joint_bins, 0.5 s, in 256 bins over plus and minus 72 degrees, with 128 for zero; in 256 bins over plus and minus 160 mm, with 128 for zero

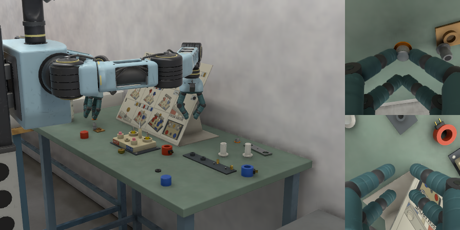R joints 91 16 -88 66 -90 92 79, 562 -73 907, -1 0 -100, -87 49 1, 16, tips 19 -16 131, 19 16 131, -19 16 131, -19 -16 131. L joints 93 82 -106 114 -90 91 -68, 351 379 827, -24 4 -97, -17 -99 0, 11, tips 19 14 131, 19 -13 131, -19 -6 130, -19 6 130. Torso joints 624. Base. Camera -313 -1437 1354, 49 83 -27, 86 -51 -1

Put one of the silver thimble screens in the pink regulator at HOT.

128 128 128 128 128 128 128 36 128 128 128 128 128 128 128 128 128 128 128 128 131 119 134 137 136 134 146 0 128 128 128 128 128 128 128 128 128 128 128 128 128 128 128 128
